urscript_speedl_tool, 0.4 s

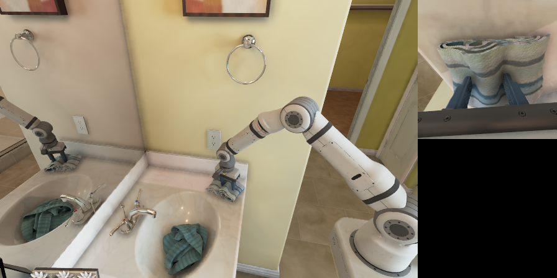R 96 774 851, 9 99 13, -84 0 55, 50. Camera 1694, 0 51 86, 100 0 0

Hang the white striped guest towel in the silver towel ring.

speedl(in_tool([0.001, 0.000, -0.002, -0.01, 0.00, 0.00]), a=5)
rq_move(162)
